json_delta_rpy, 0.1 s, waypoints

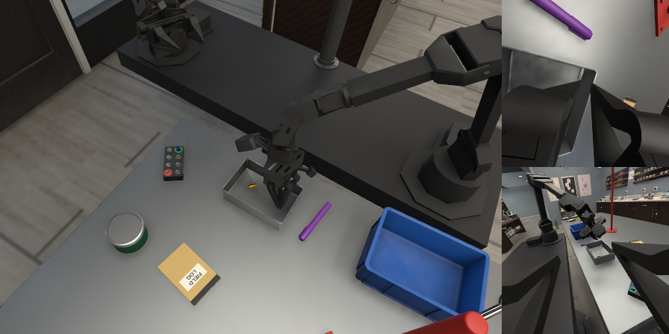R 239 -198 233, 22 97 -13, 97 -21 11, 66. L 388 165 72, 41 22 -88, 90 5 43, 13. Camera 722 278 690, -50 -29 -82, -56 83 5

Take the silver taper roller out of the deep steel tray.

{"right": {"position": {"x": 0.0, "y": 0.0, "z": -0.3}, "rotation": {"roll": -0.1, "pitch": 0.1, "yaw": 0.0}}, "left": {"position": {"x": 1.8, "y": -1.2, "z": -3.1}}}
